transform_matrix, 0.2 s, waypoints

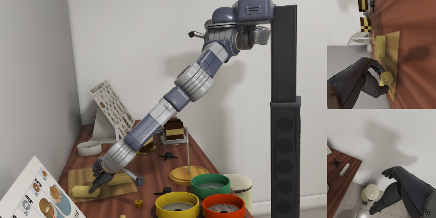R 319 -404 346, 12 5 -99, 29 -96 -2, 96, tips 15 -12 123, 21 106 124, 4 106 125, -13 107 122, -28 104 102. L 475 540 40, 71 15 -69, -21 98 0, 38, tips 15 -20 124, 24 -73 125, 7 -73 125, -10 -40 66, -21 -39 59. Base. Camera -161 1474 515, 36 -91 -20, -93 -35 -7
right matrix: 0.950 0.289 0.117 0.319 0.285 -0.957 0.051 -0.404 0.126 -0.015 -0.992 0.346; gripper: 0.096; thumb: 0.015 -0.012 0.123; index: 0.021 0.106 0.124; middle: 0.004 0.106 0.125; ring: -0.013 0.107 0.122; little: -0.028 0.104 0.102
left matrix: -0.678 -0.206 0.705 0.475 -0.146 0.978 0.146 0.540 -0.720 -0.004 -0.693 0.040; gripper: 0.038; thumb: 0.015 -0.020 0.124; index: 0.024 -0.073 0.125; middle: 0.007 -0.073 0.125; ring: -0.010 -0.040 0.066; little: -0.021 -0.039 0.059
base: 0.000 0.000 0.000

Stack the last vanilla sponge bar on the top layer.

right matrix: 0.950 0.289 0.118 0.319 0.285 -0.957 0.051 -0.404 0.128 -0.015 -0.992 0.347
left matrix: -0.683 -0.213 0.698 0.475 -0.148 0.977 0.153 0.540 -0.715 0.001 -0.699 0.032; gripper: 0.031; thumb: 0.015 -0.024 0.124; index: 0.024 -0.068 0.125; middle: 0.007 -0.068 0.125
base: -0.001 0.000 0.000
